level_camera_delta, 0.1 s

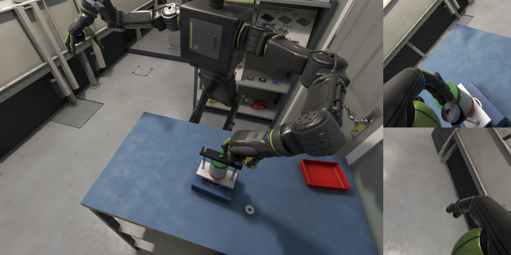R -435 367 774, 1 100 0, -84 1 -54, 96, tips 15 -12 123, 24 105 124, 6 106 125, -10 40 66, -21 39 60. L 147 434 282, -1 100 0, 83 1 -56, 37, tips 15 -20 124, 23 -72 125, 7 -73 125, -10 -40 66, -21 -39 60. Base. Camera 639, 2 74 67, 100 -2 0

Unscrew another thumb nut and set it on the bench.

R499501499500500500500t500500500i499500500r500500500l500499501 L499501499500500500492t500496500i500504500m500505500r500500499l500500500 B500500500
